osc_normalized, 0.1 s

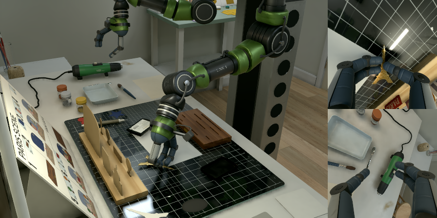R 423 -344 157, 48 -22 -85, 42 -79 44, 57, tips 0 -38 145, 12 36 146, -12 36 146. L 491 301 16, 9 6 -99, 84 53 11, 2, tips 0 10 131, 12 -8 131, -12 -9 131. Base. Camera 861 1024 634, -41 -78 -47, -89 46 0

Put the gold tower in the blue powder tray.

[-0.002, 0.000, 0.001, 0.000, 0.000, 0.000, 0.09, 0.000, 0.000, 0.000, 0.000, 0.000, 0.000, 0.000, 0.000, 0.000, -0.002, 0.000, 0.024, 0.000, 0.000, 0.000, 1.00, 0.000, 0.000, 0.000, 0.000, 0.000, 0.000, 0.000, 0.000, 0.000, 0.000, 0.000, 0.000]
